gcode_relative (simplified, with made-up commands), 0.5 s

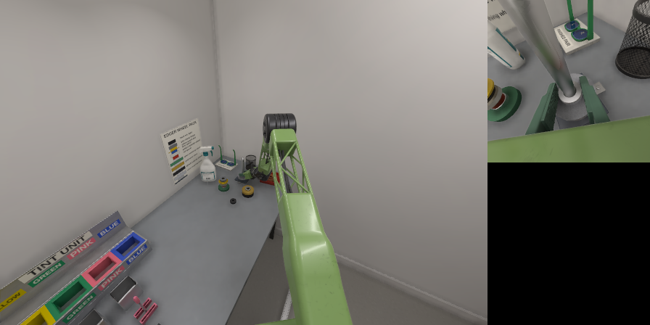R 1085 68 48, 68 54 -50, 62 -78 0, 37. Head -7 33. Camera 28 184 851, 83 -10 -55, -12 -99 0

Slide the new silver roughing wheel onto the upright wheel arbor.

G91 G1 X-0.1 Y0.0 Z-0.3 A0.2 B-0.1 C0.0 S52.6
